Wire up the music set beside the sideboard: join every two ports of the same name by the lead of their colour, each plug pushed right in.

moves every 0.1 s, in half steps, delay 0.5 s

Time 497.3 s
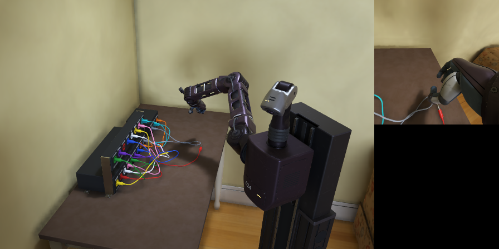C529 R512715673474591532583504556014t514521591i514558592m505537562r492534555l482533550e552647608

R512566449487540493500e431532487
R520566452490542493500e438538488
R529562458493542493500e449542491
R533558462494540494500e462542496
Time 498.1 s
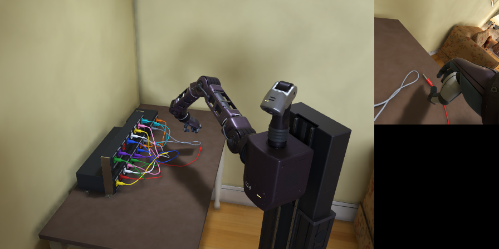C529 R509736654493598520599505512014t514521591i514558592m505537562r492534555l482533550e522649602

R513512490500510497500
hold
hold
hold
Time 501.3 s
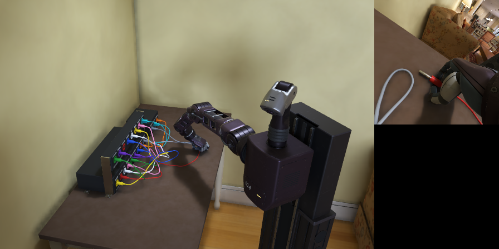C529 R521764656504598519598500478014t514521591i514558592m505537562r492534555l482533550e518680604

Rt500499499i500495500
Rt499495499i500498499
Rt500500498i501496498m500500498r500500499l500500498
Rt501505497i502493496m500500497r500500497
Rt501509496i502490495l501500498
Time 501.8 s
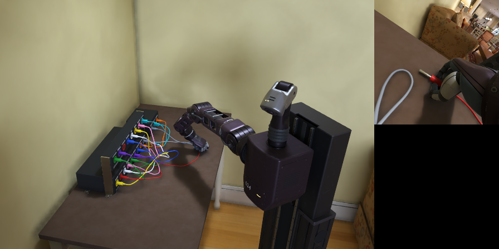C529 R521764656504598519597500477004t515529591i515554592m505537562r492534555l482533550e518680604

Ri501491496m500500497r500500498l501500498
R500496497t501508497r500500498
R500480497t501509497m500500497r500500498l500500498
R500464497r500500498l500500498
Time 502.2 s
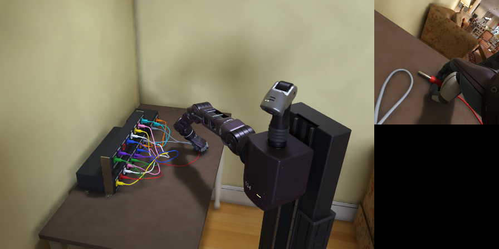C529 R521764656504598519597500476004t514526590i515551591m505537561r492534555l482533549e518680604

R500454497m500500497r500500498
R500458497r500500498l500501498
R501472499
Rm500501498r499501498l500501498
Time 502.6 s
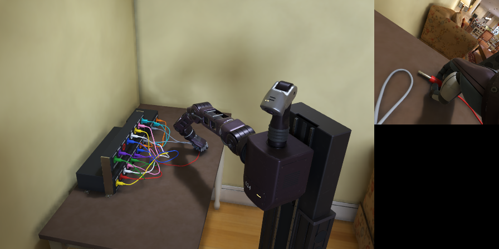C529 R521764656504598519597500476002t515528589i515549591m505537558r492534552l483533547e518680604

hold
hold
R499480496t502514493i503487493r500501500l500501500
R500464494t503518490i504484490
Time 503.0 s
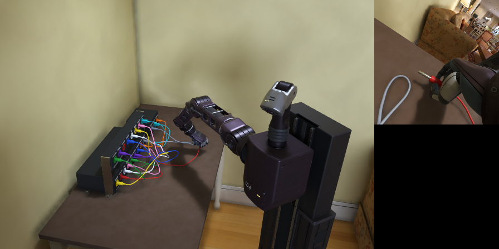C529 R520756656504598519597500477002t515528590i515549591m505537555r492533549l482534545e517672604

R500454494r500501500
R501460496499500499500t503518489i504482489r500501499l500500499
R499474499r500501499
Rt502518490
R500498497
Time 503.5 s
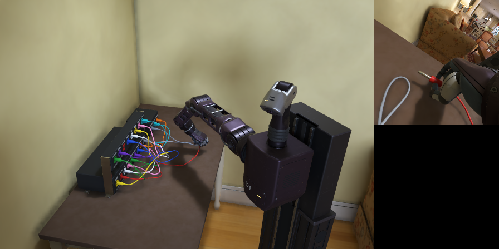C529 R521755656504598519597500476002t515528590i515549591m505538553r491534548l482535543e517670604

hold
Rt502516491i504483489
hold
Rt502514492i503485490 B502503500
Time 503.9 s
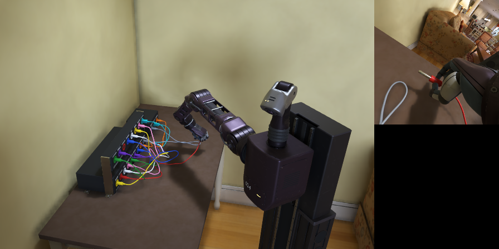C529 R521747656505598518597500477002t515529589i515548591m505538553r492536547l482535543e516664603

Rt502514493 B509510500
Ri503486491 B518521500
B527532500
B534540500
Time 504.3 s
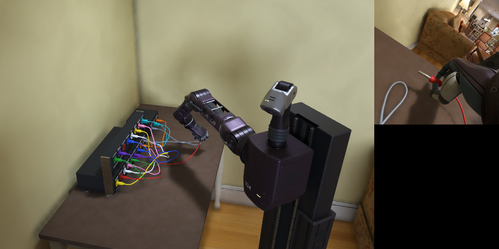C529 R521747656505598518597500477001t514529590i515549592m505538553r492536547l481535542e516664603

B538545500
Ri503485490 B540548499
B540547499
B538544500
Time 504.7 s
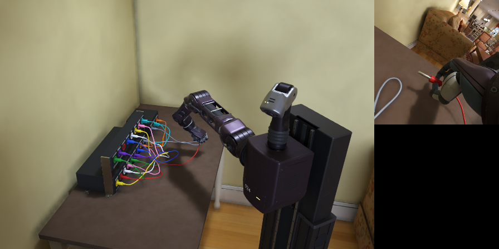C529 R519748650505598518597500476002t514529590i516549592m505538553r492536547l481535542e514664598

B531538502
B523530502
B514519501
B505508501
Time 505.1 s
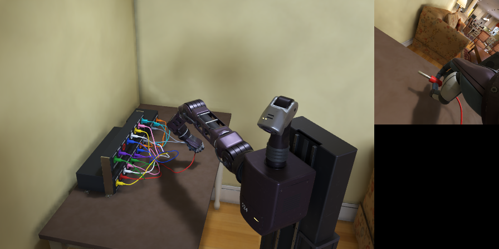C529 R513747625505598518597500476002t514529590i516549592m505538553r492536547l481535542e509664575

hold
hold
hold
hold
